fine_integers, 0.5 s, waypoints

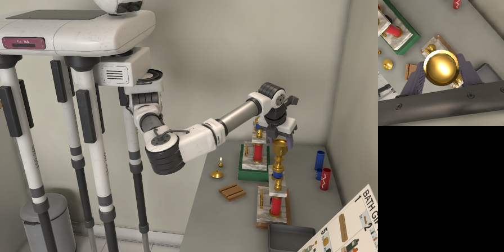R 708 -5 273, 22 38 -90, 87 -49 0, 54. Base. Camera 625 -1096 856, -19 88 -44, 98 20 -3
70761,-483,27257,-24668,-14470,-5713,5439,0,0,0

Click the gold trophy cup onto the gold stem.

70723,-495,25717,-24703,-14445,-5662,4500,-21,-4,2
